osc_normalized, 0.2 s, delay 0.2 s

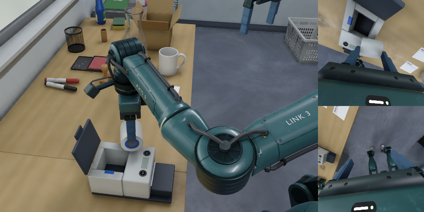R 411 65 330, 0 0 -100, 0 -100 0, 110. L 431 498 158, 2 -1 -100, 86 -51 2, 62. Camera -31 779 660, 61 -49 -63, -61 -79 2

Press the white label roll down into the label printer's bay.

[0.000, 0.000, 0.000, 0.000, 0.000, 0.000, -1.00, -0.030, 0.098, -0.008, -0.001, -0.012, -0.130, -0.01]
